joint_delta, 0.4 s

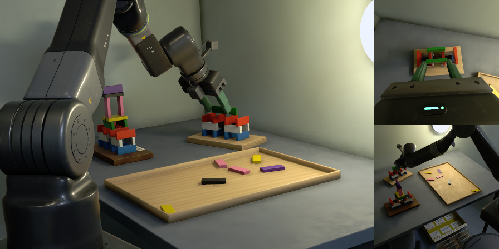R joints -37 55 67 -37 28 56, 727 360 902, 61 11 -79, 17 -98 0, 51. Torso joints 415. Camera -334 -836 1194, 61 76 -20, 77 -63 -5

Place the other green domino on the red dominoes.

R500503503490499514494
